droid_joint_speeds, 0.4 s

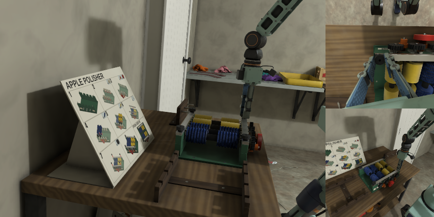R joints 0 15 -20 130 9 35 -41, 370 -114 115, 1 0 -100, -24 97 -1, 26. Torso joints 366. Base. Camera 473 1152 400, 17 -96 -23, -98 -20 7

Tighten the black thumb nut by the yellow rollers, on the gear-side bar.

[-0.40, 0.06, -0.44, -0.01, 0.22, 0.03, 1.95, 0.87, 0.000, 0.000, 0.000, 0.000]
